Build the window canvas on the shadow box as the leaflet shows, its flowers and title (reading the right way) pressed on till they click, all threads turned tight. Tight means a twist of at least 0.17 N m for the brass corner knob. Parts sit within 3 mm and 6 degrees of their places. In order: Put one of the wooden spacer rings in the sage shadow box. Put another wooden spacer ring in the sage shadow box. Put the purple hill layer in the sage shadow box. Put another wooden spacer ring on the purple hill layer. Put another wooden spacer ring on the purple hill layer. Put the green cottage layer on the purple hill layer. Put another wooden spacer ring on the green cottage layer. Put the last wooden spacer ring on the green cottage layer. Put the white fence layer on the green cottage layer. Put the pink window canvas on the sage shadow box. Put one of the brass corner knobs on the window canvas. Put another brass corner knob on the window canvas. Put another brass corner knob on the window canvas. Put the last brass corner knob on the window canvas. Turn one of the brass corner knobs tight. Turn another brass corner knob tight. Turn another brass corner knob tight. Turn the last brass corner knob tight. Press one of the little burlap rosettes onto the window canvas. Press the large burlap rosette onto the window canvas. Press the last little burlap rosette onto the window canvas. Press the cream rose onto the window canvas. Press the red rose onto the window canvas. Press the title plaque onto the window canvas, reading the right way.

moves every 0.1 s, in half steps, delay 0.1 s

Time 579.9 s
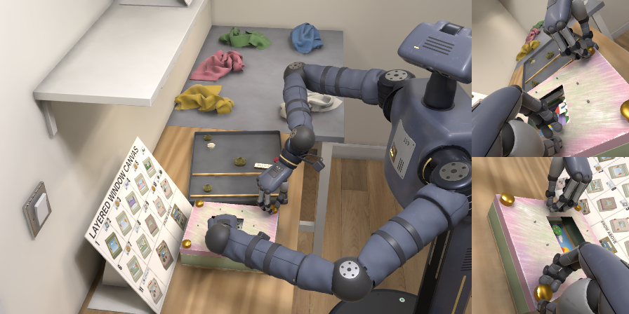C536 R524771558499600500415499447015t513531624i526561625m506560625r490543556l478541551e547714652 L493770522500596526498526404003t515462624i524444625m506444625r490460567l478461560e557727449

hold
R496502498500504500500
Rt513531486i495481492
R496502496500506498500
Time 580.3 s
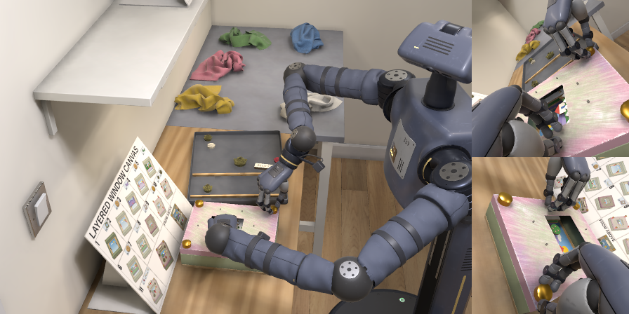C536 R524771558499600500414499449015t513531624i526561625m506560625r490543556l478541551e547714652 L493770522500596526498526404003t515462624i524444625m506444625r490460567l478461560e557727449

hold
R496502498500506500500
Rt514532486
R496502496500504500500
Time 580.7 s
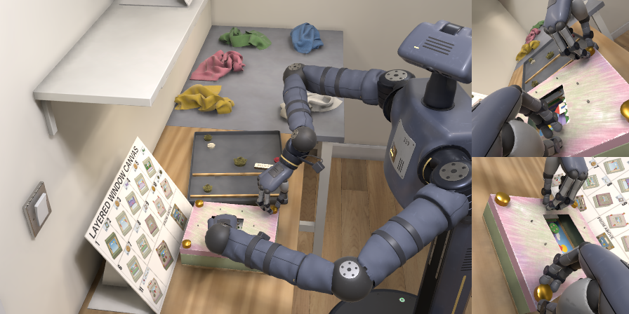C536 R524771558499600500412499452015t513531624i525562625m506560625r490543556l478541551e547715651 L493770522500596526498526404003t515462624i524444625m506444625r490460567l478461560e557727449

R496502498500506498500
hold
R496502496500504500500
R496502498500504500500
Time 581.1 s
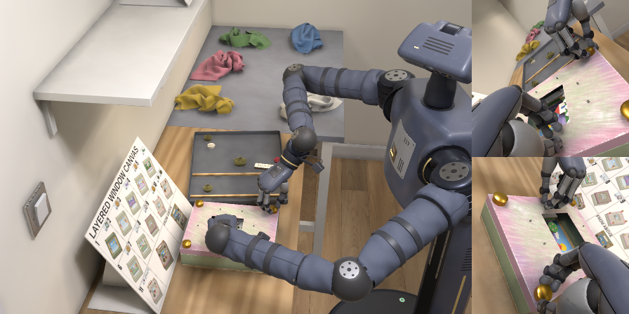C536 R524771558500600500411500454015t514531624i525561625m506560625r490543556l478541551e547715651 L493770522500596526498526404003t515462624i524444625m506444625r490460567l478461560e557727449

hold
hold
R496502498500504500500
hold
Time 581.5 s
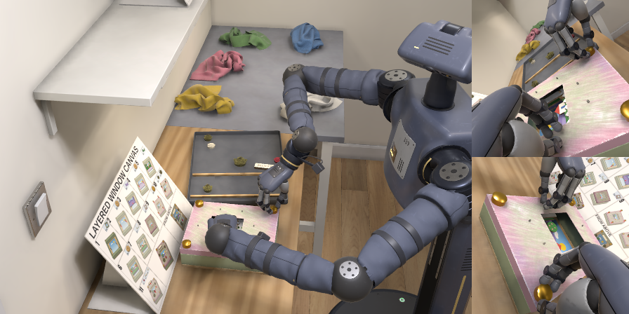C536 R524771558499600499411499455015t514531624i525562625m506560625r490543556l478541551e547715651 L493770522500596526498526404003t515462624i524444625m506444625r490460567l478461560e557727449

R496502498500506498500t515532485
R496502498500506498500
R496502498500506500500
R496502498500506500500
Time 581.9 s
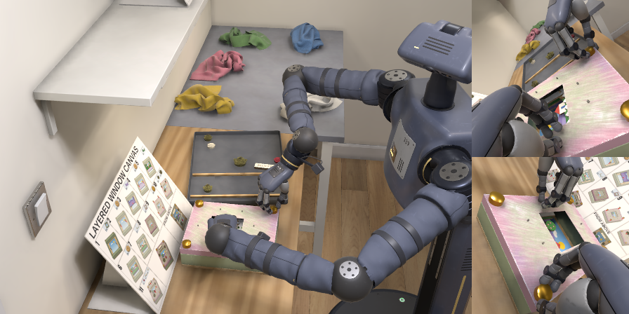C536 R524771558500600499410499457016t515531624i525562625m506560625r490543556l478541551e546715650 L493770522500596526498526404003t515462624i524444625m506444625r490460567l478461560e557727449

hold
R496502498500506500500
hold
R496502498502506498500
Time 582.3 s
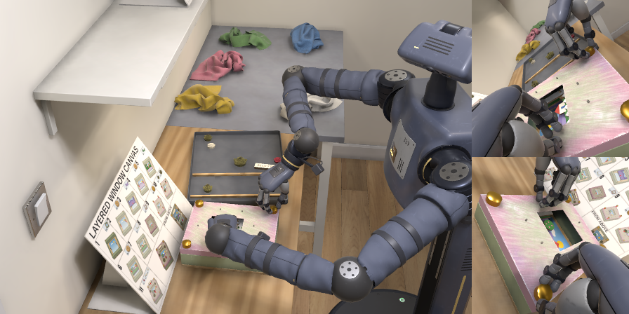C536 R525771558499600499408499460016t518531624i525562625m506561625r490543556l478541551e546716650 L493770522500596526498526404003t515462624i524444625m506444625r490460567l478461560e557727449

R494502500502504498500t504532486i495480491m499487494
Rt489515493i497486495m499486493
Rt490510497i498486495m499487494
Rt491508497i500486495m500489495 Lt497519504
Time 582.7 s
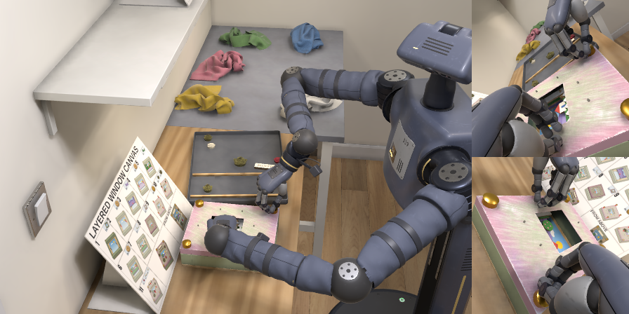C536 R523771558499600500408499462000t528553616i521558624m505555623r490543556l478541551e545716649 L493771522500596527498527404001t516460623i524444625m506444625r490460567l478461560e557727449

Rt495507498m500491496 Lt497519504
Rt493498501i500491497m500496498r500499502l500499501
Rt491483506i501502500m500507501r500498507l501498506
Rt489472507i501510500m501515502r500498506l501498505 Lt497520503
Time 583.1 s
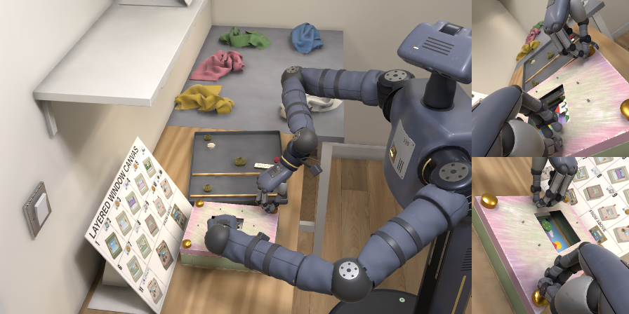C536 R523770558499600500408499462000t527553617i522559625m506555623r490542557l478541552e546716649 L493770522500596527498527404001t516460624i524444625m506444625r490460567l478461560e557727449

Rt488469507i501510500m501515502 L502530498t496520503
Rt488466507r500500502l500500502
Rt490468506r500500502l500500502
Rt491470504m499500500r500500502 Lt498520503
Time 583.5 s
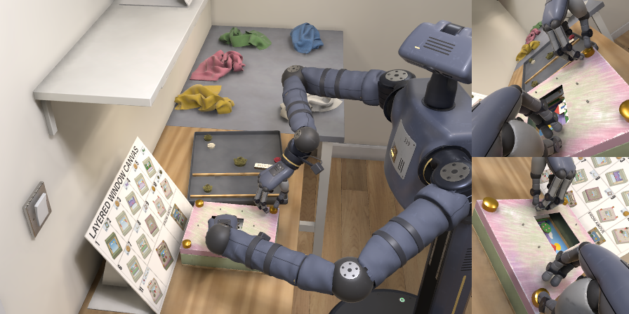C536 R524769557499600499408498462019t518536621i524569625m507570625r490541563l479539557e545715649 L493770522500596527498527404002t514461624i524444625m506444625r490460567l478461560e557727449

R498514502t496486502m500499500r500500502l500500502
Rt502506500r500500502 L500530496
R496502498t504512500
hold
